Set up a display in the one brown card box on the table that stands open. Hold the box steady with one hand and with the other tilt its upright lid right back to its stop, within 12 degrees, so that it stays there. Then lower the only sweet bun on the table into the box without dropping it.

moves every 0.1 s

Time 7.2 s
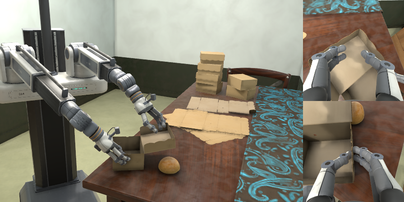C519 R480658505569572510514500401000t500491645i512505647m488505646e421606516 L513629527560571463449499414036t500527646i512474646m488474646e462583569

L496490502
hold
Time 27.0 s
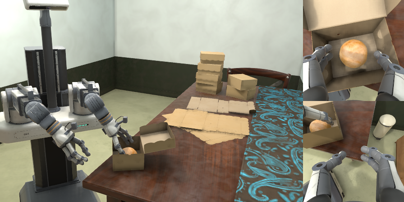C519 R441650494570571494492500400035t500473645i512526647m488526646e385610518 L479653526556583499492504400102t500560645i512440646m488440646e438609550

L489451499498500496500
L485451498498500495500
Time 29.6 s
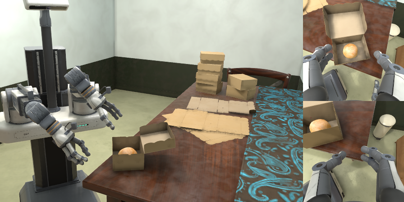C519 R441650494570571494492500400035t500473645i512526647m488526646e385610518 L467622524567574494492500400102t500560645i512441646m488440646e423586550

done
